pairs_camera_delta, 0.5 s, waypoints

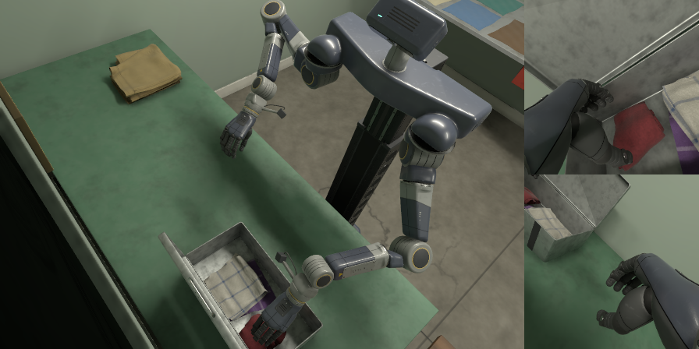R -88 -81 1327, -22 74 64, -53 46 -72, 39, tips 15 20 124, 21 74 125, 4 74 126, -13 74 122, -27 77 109. L 16 431 1097, -20 65 73, 71 -42 56, 81, tips 15 1 124, 21 -95 125, 4 -95 125, -13 -95 122, -27 -93 108. Base. Camera 2041, 10 -59 -80

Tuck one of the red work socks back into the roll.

R: position x=+0 y=+0 z=+0 grip=-1 thumb thumb_x=+0 thumb_y=+0 thumb_z=+0 index index_x=+0 index_y=+0 index_z=+0 middle middle_x=+0 middle_y=-1 middle_z=+0 ring ring_x=+0 ring_y=-1 ring_z=+0 little little_x=+0 little_y=+0 little_z=+0 | L: position x=-4 y=+49 z=+64 rotation rx=+2.4 ry=+0.6 rz=-2.6 grip=+3 thumb thumb_x=+0 thumb_y=+3 thumb_z=+0 index index_x=+0 index_y=-2 index_z=+0 middle middle_x=+0 middle_y=-2 middle_z=+0 ring ring_x=+1 ring_y=-2 ring_z=+0 little little_x=-1 little_y=-4 little_z=-2 | base forward=+0 left=+0 turn_left=+0.0
